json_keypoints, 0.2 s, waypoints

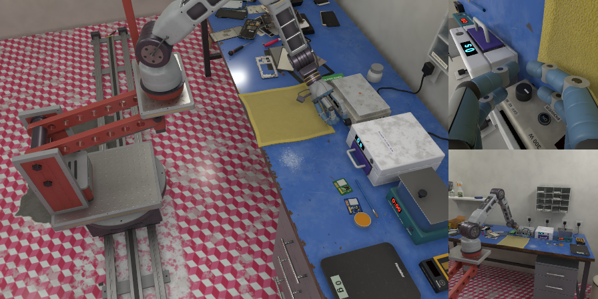R 879 -361 798, 29 -78 -55, -4 56 -82, 7, tips 18 -12 147, 18 12 147, -18 26 147, -18 -29 147. Base. Camera 288 -1199 1784, 13 63 -77, 97 -24 -3
{"arm": {"points": [843.8, -266.5, 863.6, 879.2, -368.1, 808.7, 878.0, -352.9, 786.4], "thumb": [18.4, -11.5, 146.6], "index": [18.4, 11.5, 146.8], "middle": [-18.4, 26.2, 146.8], "ring": [-18.4, -29.2, 146.8]}, "base": [0.0, 0.0, 0.000]}

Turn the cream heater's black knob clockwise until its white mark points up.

{"arm": {"points": [856.2, -272.1, 852.7, 891.8, -376.0, 802.4, 890.8, -361.7, 779.5], "thumb": [18.4, -11.6, 146.6], "index": [18.4, 11.3, 146.7], "middle": [-18.4, 26.1, 146.9], "ring": [-18.4, -29.6, 147.2]}}
